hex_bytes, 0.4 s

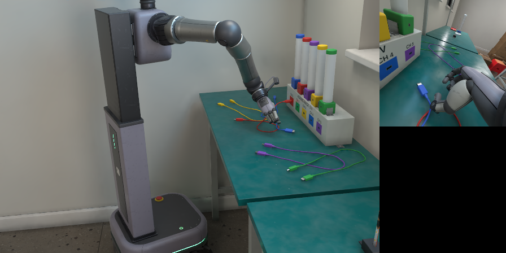R 320 607 1477, 51 86 -4, -7 0 -100, 16, tips 14 19 90, 14 60 91, 5 37 62, -9 34 55. Base. Camera 653, -2 38 92, 100 5 0

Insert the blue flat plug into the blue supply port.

85C79E89C5E1886B5FCA7800800800800800800800800800800800800800800800
